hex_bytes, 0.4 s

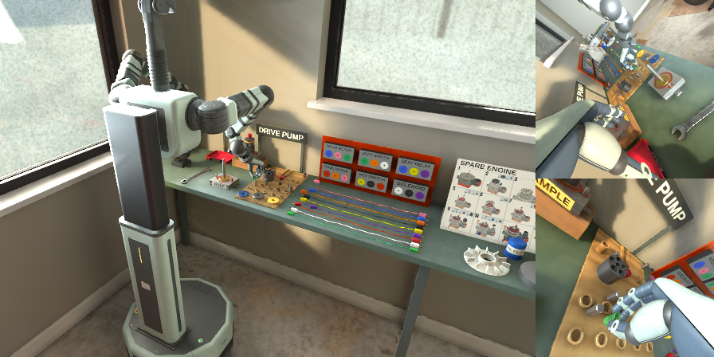R -43 784 1550, 1 100 0, 84 -1 55, 7, tips 13 28 104, 20 48 106, 5 48 105, -8 34 52. L -352 625 1808, 0 100 0, -92 0 39, 81, tips 13 10 103, 18 -89 104, 3 -89 105, -11 -90 102. Base. Camera 1638, 1 46 89, 100 -2 0

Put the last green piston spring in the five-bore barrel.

8B7B2270D7FF7FA468FFF8008008008008008008008008008008008007FF7F27FE800800800000800800800800800800800800800800800800800800800
